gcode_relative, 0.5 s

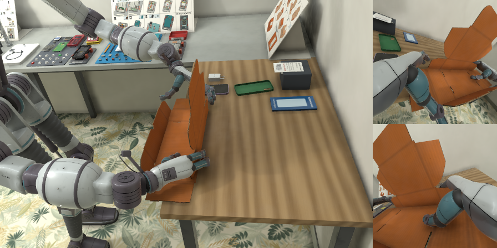R 624 -218 770, 24 83 -51, 95 -12 27, 67, tips 34 15 153, 30 104 154, 6 101 154. L 593 84 781, -17 -81 -57, -98 20 0, 119, tips 21 44 130, 30 -160 130, 6 -161 131. Base. Camera 748 -985 1531, -12 77 -62, 99 6 -11

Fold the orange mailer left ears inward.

T1 G91 G1 X0.0 Y0.0 Z0.0 A0.0 B0.0 C0.0 S67.8
T2 G91 G1 X-16.8 Y-29.9 Z-0.3 A-0.3 B-0.3 C1.5 S119.0
